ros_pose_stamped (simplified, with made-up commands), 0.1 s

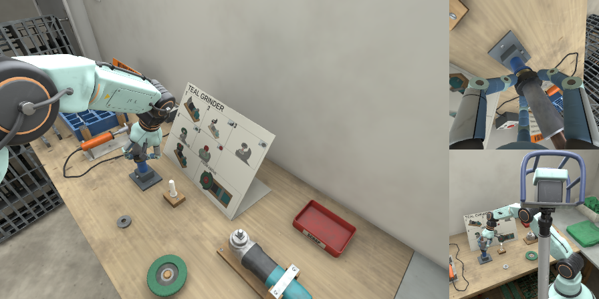R 503 341 126, -16 39 -91, -34 84 42, 41, tips 0 -21 143, 30 17 147, -27 15 146. Base. Camera 277 -270 664, 54 53 -66, 71 -70 1
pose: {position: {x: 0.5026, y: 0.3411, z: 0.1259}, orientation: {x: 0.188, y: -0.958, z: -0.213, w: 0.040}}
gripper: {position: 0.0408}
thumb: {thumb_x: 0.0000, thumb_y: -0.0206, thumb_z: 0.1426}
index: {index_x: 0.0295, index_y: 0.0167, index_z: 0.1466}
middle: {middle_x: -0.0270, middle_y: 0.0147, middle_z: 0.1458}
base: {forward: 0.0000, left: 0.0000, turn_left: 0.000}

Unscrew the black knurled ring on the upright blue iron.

pose: {position: {x: 0.5061, y: 0.3400, z: 0.1279}, orientation: {x: 0.359, y: -0.908, z: -0.203, w: 0.079}}
gripper: {position: 0.0260}
thumb: {thumb_x: 0.0000, thumb_y: -0.0046, thumb_z: 0.1346}
index: {index_x: -0.0124, index_y: -0.0055, index_z: 0.1176}
middle: {middle_x: 0.0143, middle_y: -0.0018, middle_z: 0.1188}
base: {forward: -0.0001, left: 0.0001, turn_left: 0.000}
